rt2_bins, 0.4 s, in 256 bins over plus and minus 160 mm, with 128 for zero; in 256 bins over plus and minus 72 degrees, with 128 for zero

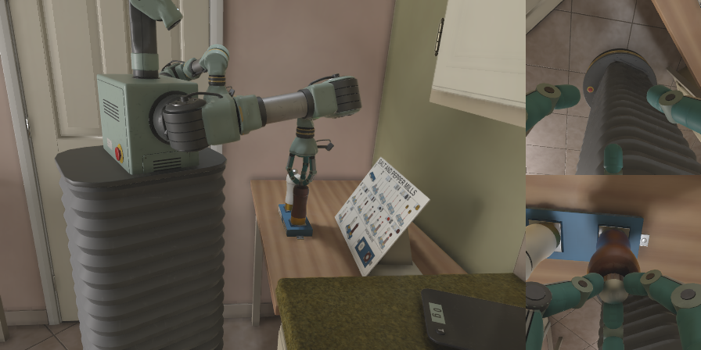R 508 -72 189, 0 0 -100, -81 -58 1, 17, tips 0 -17 146, 15 9 146, -13 8 146. L 343 218 326, 0 0 -100, 82 -57 0, 65, tips 0 40 146, 35 -20 146, -35 -20 146. Base. Camera -281 -954 605, 55 77 -33, 82 -57 4

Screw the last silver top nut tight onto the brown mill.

0 128 128 128 128 128 49 250 128 128 128 127 128 128 128 129 128 128 128 128 128 128 128 138 128 128 128 128 128 128 128 128 128 128 128 128
